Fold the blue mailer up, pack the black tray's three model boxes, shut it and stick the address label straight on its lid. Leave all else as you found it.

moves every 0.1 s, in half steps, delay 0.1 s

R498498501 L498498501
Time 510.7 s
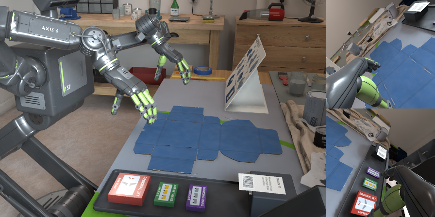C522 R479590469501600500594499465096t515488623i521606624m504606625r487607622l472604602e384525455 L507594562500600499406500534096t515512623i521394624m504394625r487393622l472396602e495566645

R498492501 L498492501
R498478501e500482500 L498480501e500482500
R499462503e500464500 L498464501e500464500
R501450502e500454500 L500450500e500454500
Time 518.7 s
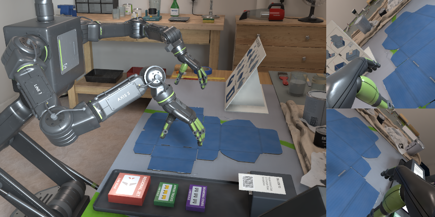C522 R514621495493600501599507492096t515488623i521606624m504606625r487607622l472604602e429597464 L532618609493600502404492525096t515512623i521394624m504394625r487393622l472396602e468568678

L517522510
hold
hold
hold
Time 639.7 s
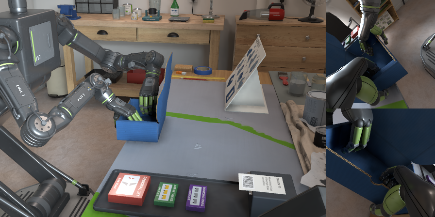C522 R466643555508600499598492485063t515509624i521589625m504585624r488580621l472582610e403614492 L482638592500600500520500598030t515476624i521431625m504431625r487430622l472428610e435605663

R499466496501500502500t500495500i500502500m500505501r500509500l500507499 L498460499t500504500i500496500m500496500r500496500l500495500
R496440499500500492500t500497500l500504499e519482495 L496458501m500497500
R494418500497498482500m500501500 L498460501t500505500i500495500m500496500r500496500l500496499
R494404500495498476500 L498460501m500497500
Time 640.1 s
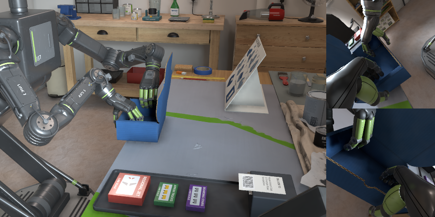C522 R466636555509600499598491485071t515503624i521590625m504590625r488591621l472591609e405612492 L482629592500600500520500598038t515480624i521427625m504426625r487426622l472423610e437602663

R494404500495494476500 L498460501l500498500
R498438494498482486500 L500466506492496500500
R504478486499470496500 L503472510484492502500
R508496483498464501500 L502474514482492503500
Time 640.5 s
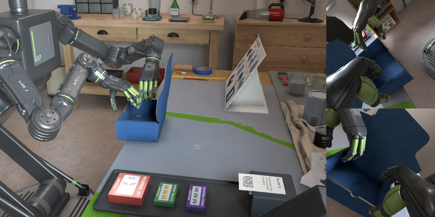C522 R465618554524597498597476492072t515503624i521590625m504591625r488591621l472592608e409607489 L482621593500600498519502598045t515483624i521423625m504424625r487423622l472420609e439599664

R506498484499462502500e477468442 L501476512484492502500
R506498484499462502500 L500484508490494503500
R507498481499462502500
R507498481501462502500 L500498500500500500500
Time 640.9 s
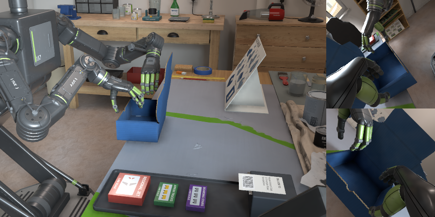C522 R467618551522597502596478519072t515503624i521590625m504591625r488591621l473592608e404601478 L483617595498599486513514598045t515483625i521423625m504424625r487423622l472420609e436600667

R507496481501462502500
R505498482499462502500
R505498482499462502500
R505498482499464502500
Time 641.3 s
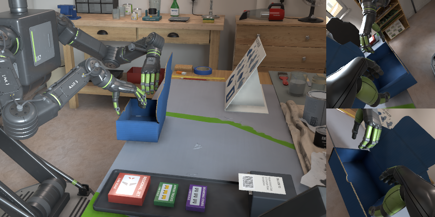C522 R469618547519598507586480546072t515503624i521590625m504591625r488591621l473592608e400594469 L483617595498599486513514598045t515483625i521423625m504424625r487423622l472420609e436600667

R507496481499462502500
R507498481499462502500
R507498481501462502500
R507496481501462502500
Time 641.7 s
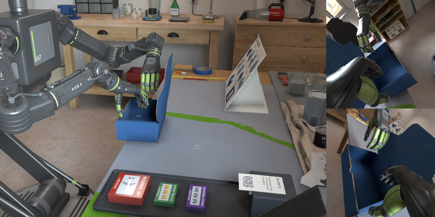C522 R471618543515598510571482568072t515503624i521590625m504591625r488591621l473592608e398587464 L483617595498599486513514598045t515483625i521423625m504424625r487423622l472420609e436600667

R507494481499462502500
R505496482499462502500
R505496482499462502500
R507496479499462502500
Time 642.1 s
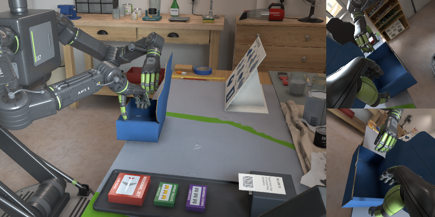C522 R472617539509599513549484586072t515503624i521590625m504591625r488591621l473592608e400584464 L483617595498599486513514598045t515483625i521423625m504424625r487423622l472420609e436600667

R507496481499462502500
R507496481498462501500
R507496481498464501500
R505498488498478501500
